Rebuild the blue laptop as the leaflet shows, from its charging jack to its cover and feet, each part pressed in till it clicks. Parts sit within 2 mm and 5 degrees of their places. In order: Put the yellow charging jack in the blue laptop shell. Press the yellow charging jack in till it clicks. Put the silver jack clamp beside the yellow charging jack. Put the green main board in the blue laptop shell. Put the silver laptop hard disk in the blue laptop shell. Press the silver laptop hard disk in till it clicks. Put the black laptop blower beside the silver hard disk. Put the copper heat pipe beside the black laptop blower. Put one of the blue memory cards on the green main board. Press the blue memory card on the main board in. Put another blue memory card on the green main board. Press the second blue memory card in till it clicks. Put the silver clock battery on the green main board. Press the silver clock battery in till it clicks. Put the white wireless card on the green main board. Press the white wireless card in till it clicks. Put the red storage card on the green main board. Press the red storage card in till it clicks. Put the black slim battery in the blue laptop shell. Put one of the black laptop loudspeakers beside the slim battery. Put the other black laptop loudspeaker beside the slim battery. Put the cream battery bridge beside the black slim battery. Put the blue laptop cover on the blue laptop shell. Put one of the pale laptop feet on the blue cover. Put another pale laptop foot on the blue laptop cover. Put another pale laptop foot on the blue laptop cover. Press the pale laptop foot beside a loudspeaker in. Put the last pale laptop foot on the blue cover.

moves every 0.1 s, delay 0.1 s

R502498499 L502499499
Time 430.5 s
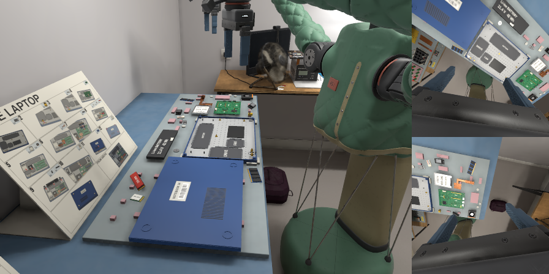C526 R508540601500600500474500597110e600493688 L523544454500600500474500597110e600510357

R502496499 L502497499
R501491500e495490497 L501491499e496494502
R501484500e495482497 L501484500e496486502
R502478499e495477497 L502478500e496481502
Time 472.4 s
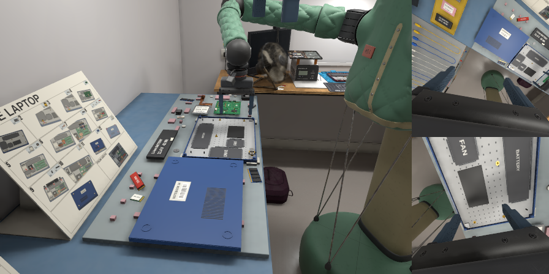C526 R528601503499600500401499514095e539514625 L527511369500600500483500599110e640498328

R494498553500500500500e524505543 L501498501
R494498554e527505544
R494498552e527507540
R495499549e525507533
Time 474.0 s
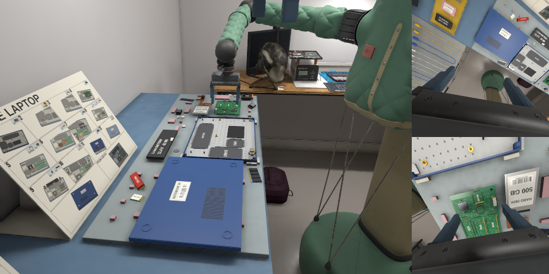C526 R522608546500600500401500514095e563520662 L527511369500600500483500599110e640498328

R501514501
R501509501
R501504501
hold
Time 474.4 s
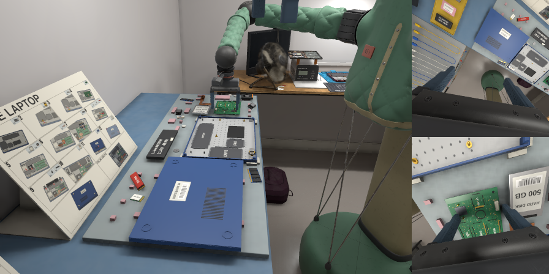C526 R522613546500600500401500514095e561523661 L527511369500600500483500599110e640498328

hold
hold
R501499501500500500460
R501499501500500500460
R501499501500500500460
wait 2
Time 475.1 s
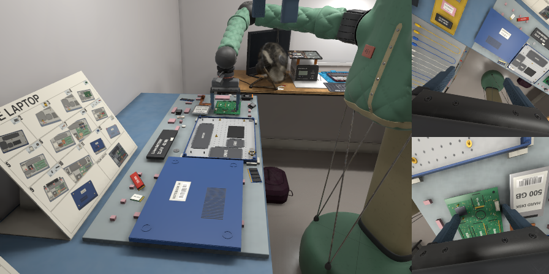C526 R522614546500600500401500514095e561523661 L527511369500600500483500599110e640498328

hold
R501498501500500500490
R501498501500500500490
R501497500500500500490
R501489500
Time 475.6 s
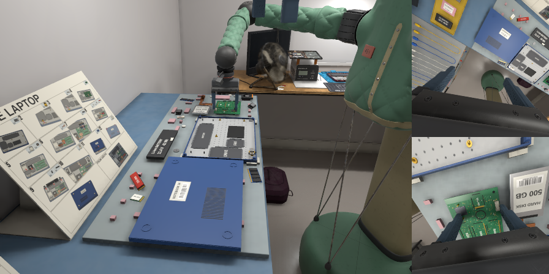C526 R522613546500600500401500514084e561523661 L527511369500600500483500599110e640498328

R501480499e498491497
R500475493e494487492
R500476483
R499483470
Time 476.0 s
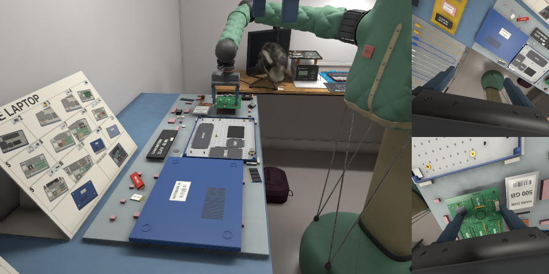C526 R522605543500600500401500514084e561519660 L527511369500600500483500599110e640498328

R499493459
R498498453e467497456
R498498451e468497454
R499497451e470499452
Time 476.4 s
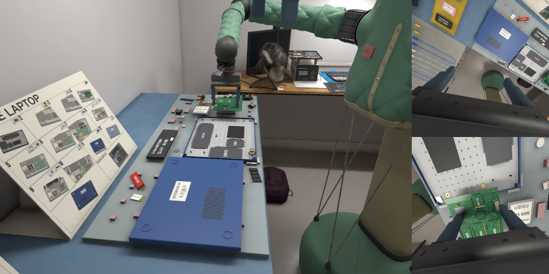C526 R521603524500600501401500514084e551517646 L527511369500600500483500599110e639498328

R499498452e473501454
R499498452e475502453
R499499452e477502452
R499500457e480505454
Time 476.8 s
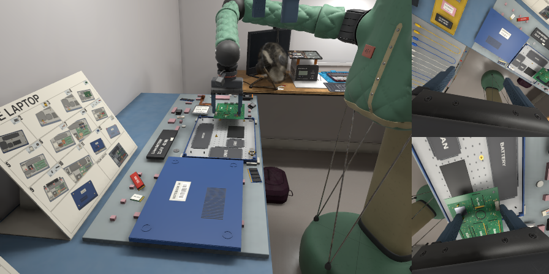C526 R521602503500600500401500514084e540515626 L527511369500600500483500599110e640498328

R499502465e485505463
R500507477
R500511487
R501510495
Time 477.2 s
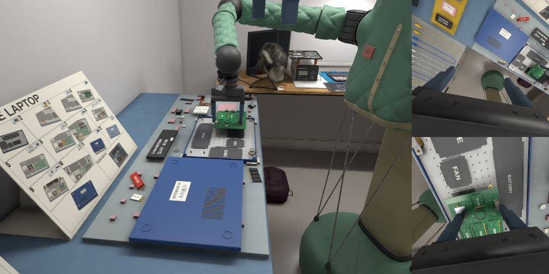C526 R521605489500600500401500514084e534516611 L527511369500600500483500599110e639498328

R501508500
R501504501
R501501501
hold
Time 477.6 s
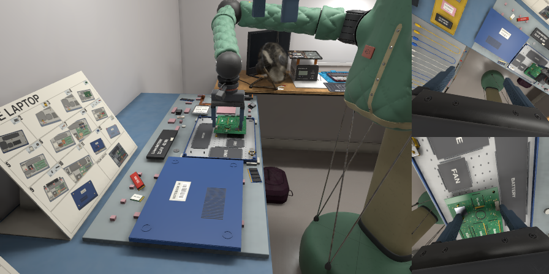C526 R521609488500600500401500514084e533519609 L527511369500600500483500599110e640498328

hold
hold
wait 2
R501502501
R501505502
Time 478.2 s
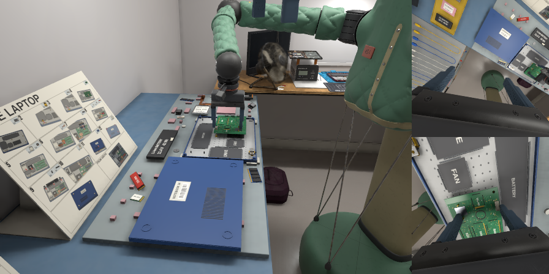C526 R521609488500600500401500514084e533519609 L527511369500600500483500599110e640498328

R501506502
R501505501
hold
R501500501
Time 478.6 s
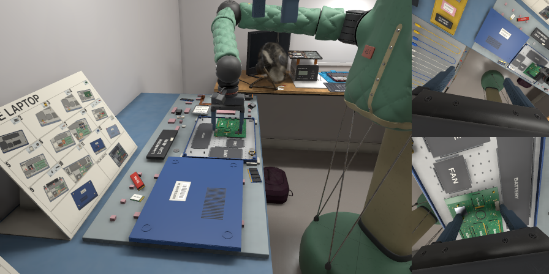C526 R521612488500600500401500514084e533521609 L527511369500600500483500599110e640498328

hold
hold
R501499501499500500500
hold
hold
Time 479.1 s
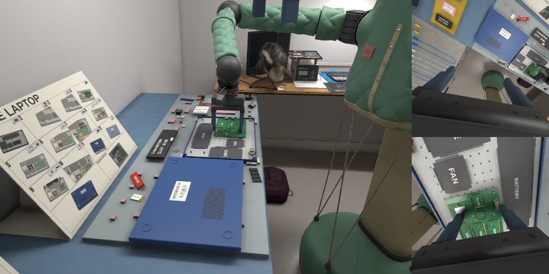C526 R521612488500600500401500514084e533521609 L527511369500600500483500599110e640498328

R501502501
R501504501
R501507501
R501509501
R501509501
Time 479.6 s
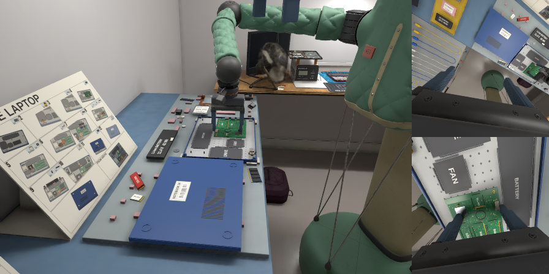C526 R521613488500600500401500514084e533522609 L527511369500600500483500599110e639498328

hold
R501506501
R501502501
R501499501e498501494
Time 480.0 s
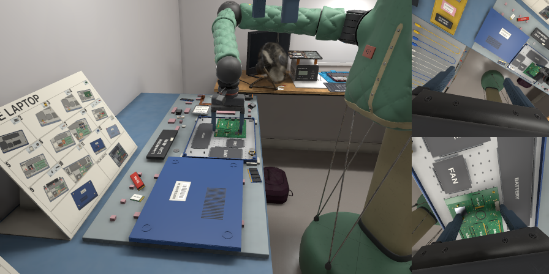C526 R521613488500600500401500514084e533522609 L527511369500600500483500599110e639498328

R501497501e499498496
R501496501e499500497
hold
hold
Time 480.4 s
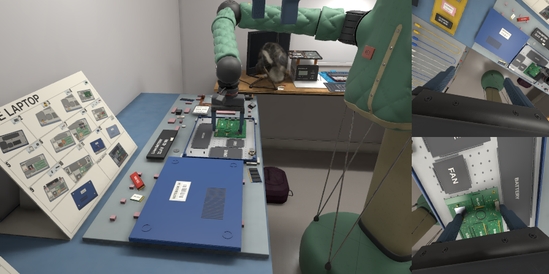C526 R521613488500600500401500514084e533521609 L527512369500600500483500599110e639498328

hold
R501496501500500500526
hold
hold
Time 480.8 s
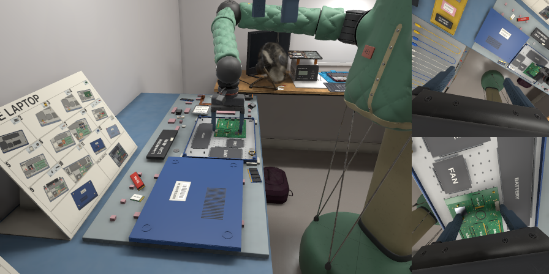C526 R521613488500600500401500514085e533520609 L527511369500600500483500599110e640498328

hold
R501498502
R500490502
R500480503500502500500
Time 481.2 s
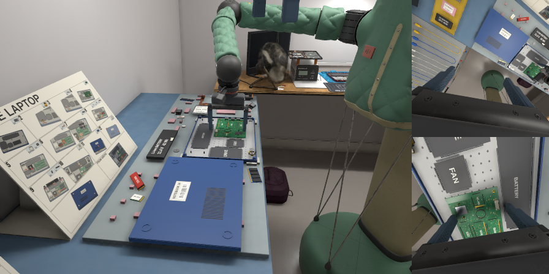C526 R521611488500600500401500514110e533520609 L527511369500600500483500599110e640498328

R498477510500507500500
R495482519500514500500
R489489532500524500500e509496524
R484494543500532500500e512498530
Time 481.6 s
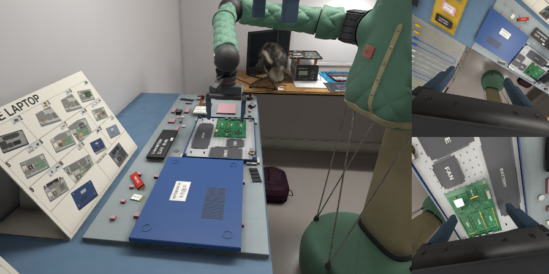C526 R518603493500600500404500529110e535517614 L527511369500600500483500599110e640498328

R482497549500537500500e515500536
R483498550500539500500e516503535
R482497551500540500500e517504534
R481496550500539500500e517503531
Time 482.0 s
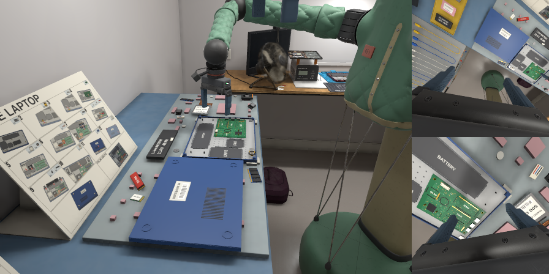C526 R510602514500600500436500577110e542515631 L527511369500600500483500599110e640498328

R481496551500539500500e518503530
R483497549500537499500e517503526
R484498544500534500500
R487499536500528500500
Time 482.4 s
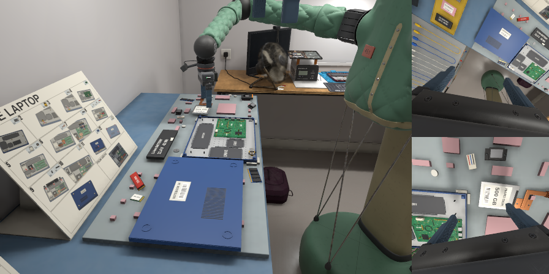C526 R501601536500600500489501599110e551515647 L527511369500600500483500599110e640498328

R491505526500520500500
R495512517500513500500
R498513508
R500510503501502500500
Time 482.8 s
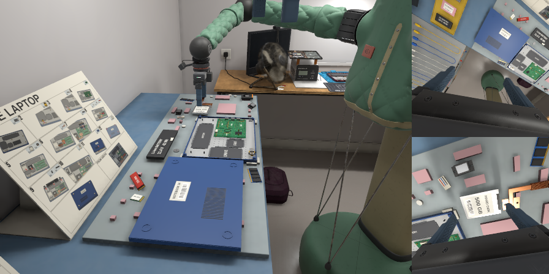C526 R497605546500600499516501599110e556518654 L527511369500600500483500599110e640498328

R501505501
R501502501
hold
hold
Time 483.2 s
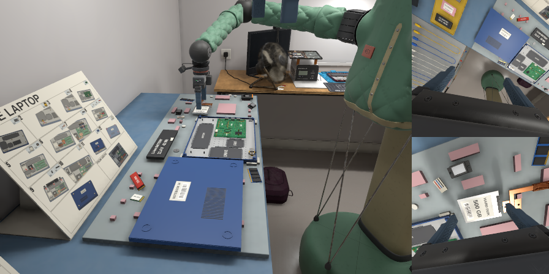C526 R497607546500600500517500599110e556519654 L527511369500600500483500599110e640498328

hold
R501507501e494502493
R501514501
R501514501
R501510501
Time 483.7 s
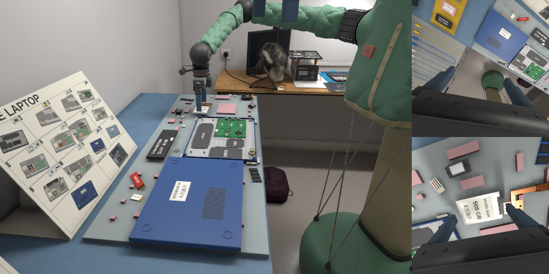C526 R497611546500600500517500599110e555519653 L527511369500600500483500599110e640498328

R501504501
hold
hold
hold
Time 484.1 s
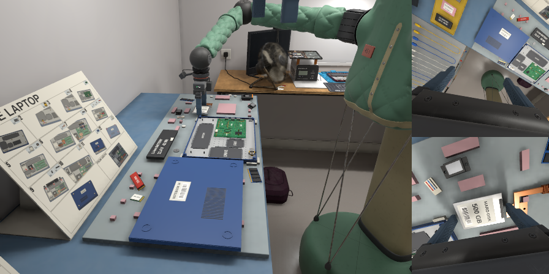C526 R497614546500600500517500599110e555521653 L527511369500600500483500599110e640498328

R500499501499500500460
R500499501499500500460
R501499501500500500460
R501498501500500500490
R501498501500500500490
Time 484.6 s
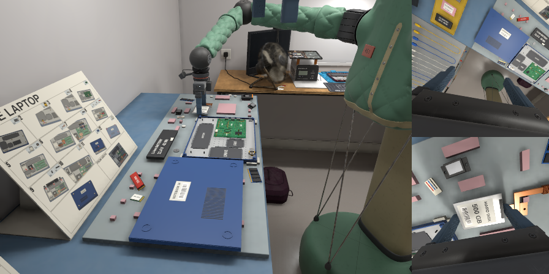C526 R497614546500600500517500599099e555521653 L527511369500600500483500599110e640498328

R501499501500500501490
hold
R501498501500500500500
hold
hold
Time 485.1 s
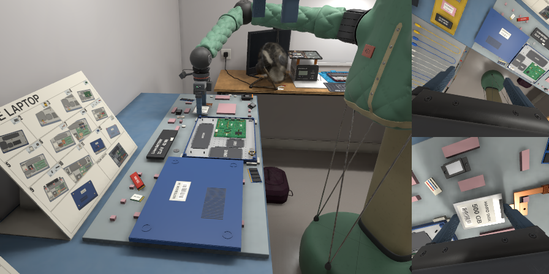C526 R497614546500600500517500599099e555521653 L527511369500600500483500599110e640498328

hold
R501487501
R501476499500499500500
R502470493500496500500e496489493
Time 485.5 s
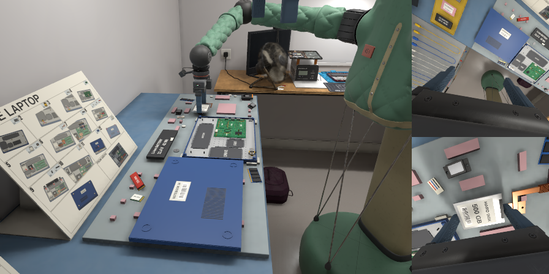C526 R497612546500600500517500599099e555521653 L527511369500600500483500599110e640498328

R505472484500492500500e491488486
R507481470500486500500e483493476
R509491458500480500500e476497466
R510497451500476500500e473499459
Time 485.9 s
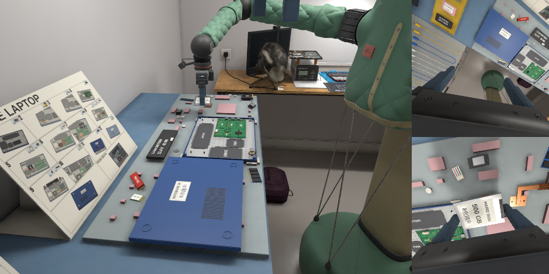C526 R499601536500600500500500600099e553515649 L527511369500600500483500599110e640498328

R510498447500474500500e472501455
R511499447499475500500e474503455
R511498447499475500500e475504453
R511498449500475500500e477505453
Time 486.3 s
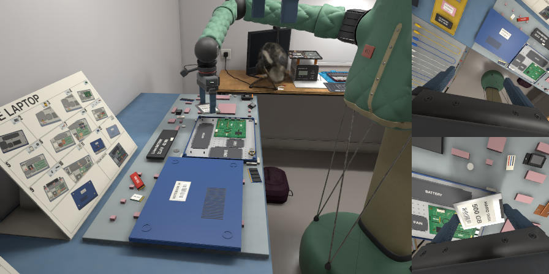C526 R503601515500600500466500594099e543514632 L527511369500600500483500599110e640498328

R511498448500474500500e478506450
R511499447499474501500e480505448
R511498448499475501500e483504450
R511498448500475500500e484507447
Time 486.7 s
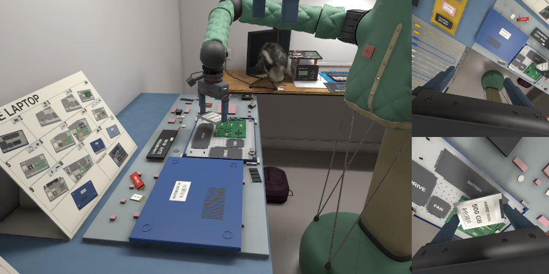C526 R509601489500600500430500571099e534514612 L527511369500600500483500599110e640498328

R511498447500475500500e486508447
R511498447499475500500e488510445
R510498450499475500500e491509449
R510501454500477500500
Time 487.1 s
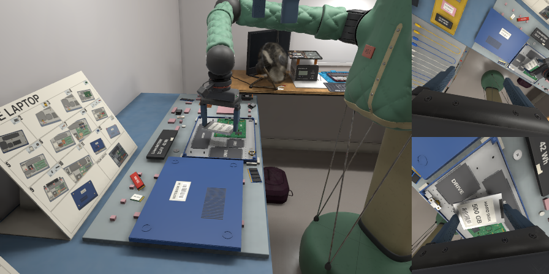C526 R513601465500600500408500539099e529516590 L527511369500600500483500599110e640498328

R509504462500482501500
R506511475499488501500
R503516487499493500500
R502515496
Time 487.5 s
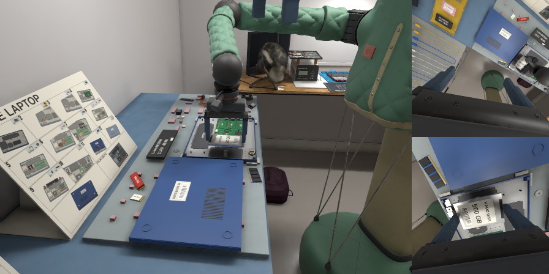C526 R517605450500600500401500515099e527519574 L527511369500600500483500599110e639498328

R501510500e499508490
R501505501e499506491
R501501501
hold
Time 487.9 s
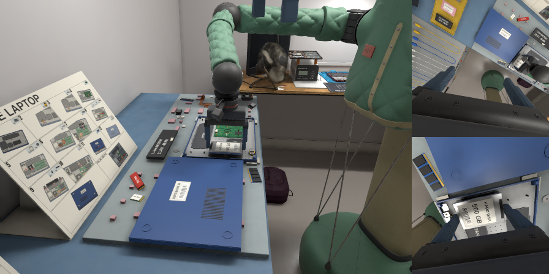C526 R517609449500600500401500514099e527522572 L527511369500600500483500599110e640497328

R501499501
hold
hold
R501502502500499500500
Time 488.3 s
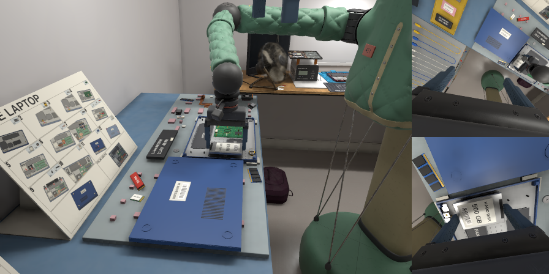C526 R517610449500600500401500514099e527522572 L527511369500600500483500599110e640497328

R501506501
R501507501
R501505501
hold
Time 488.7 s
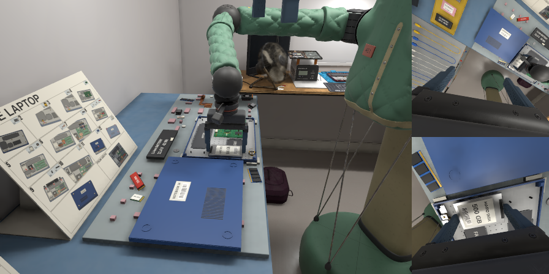C526 R517613449500600500401500513099e527524571 L527511369500600500483500599110e640497328

R501499501
hold
hold
R501500501500500500510
R501500501500500500505
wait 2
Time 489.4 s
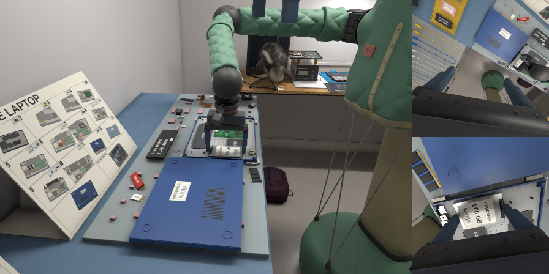C526 R517613449500600500401500513105e527524571 L527511369500600500483500599110e640497328

R500496501
R501492501
R501491501
R501494501
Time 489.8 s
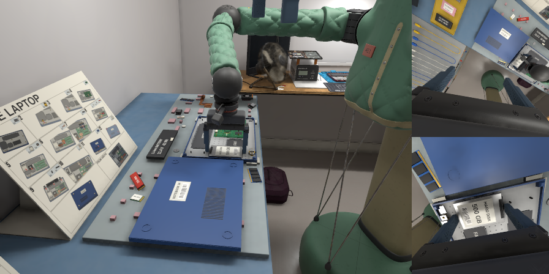C526 R517612449500600500401500513104e527524571 L527511369500600500483500599110e640497328

hold
hold
R501499501500500500460
R501498501500500500460
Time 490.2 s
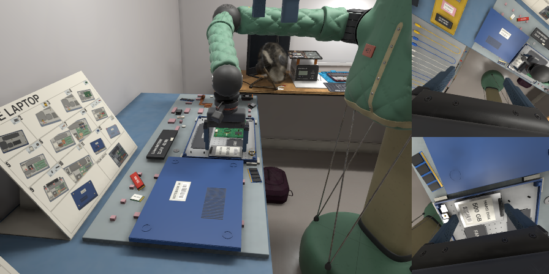C526 R517611449500600500401500513104e527524572 L527511369500600500483500599110e640497328

R501498501500500500460
R501498501500500500460
R501499501500500500460
R501499501500500500460
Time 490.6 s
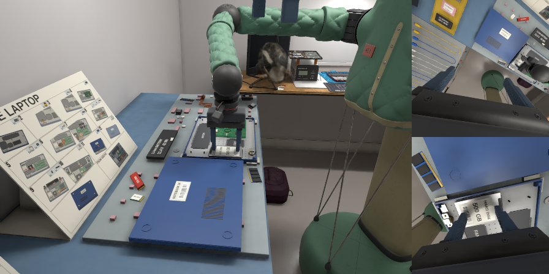C526 R517611449500600501401500513052e527524571 L527511369500600500483500599110e640497328

R501499502500500500460
hold
R501498501
hold
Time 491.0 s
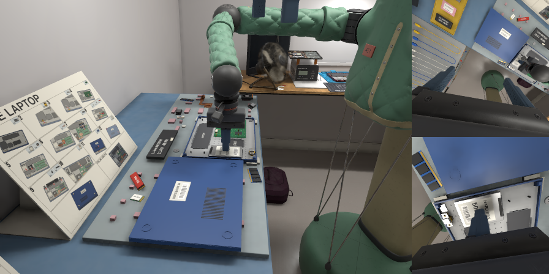C526 R517611449500600501401500513000e527524572 L527511369500600500483500599110e640497328

hold
R501500501
R501501501499500501500
R501502501
hold
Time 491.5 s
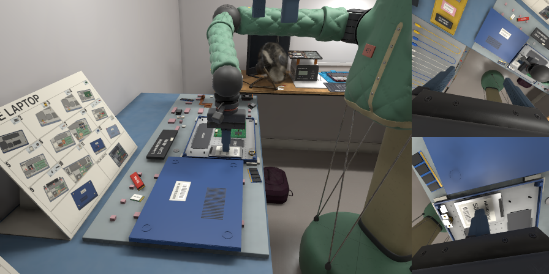C526 R517612449500600500401500513000e527524572 L527511369500600500483500599110e640497328

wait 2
R501502500
R501505500
R501507501e500506493
R501510501
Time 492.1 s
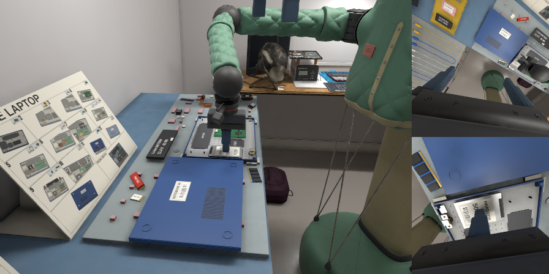C526 R517612449499600500401499513000e527524572 L527511369500600500483500599110e640497328

hold
hold
R501507500
R501503500
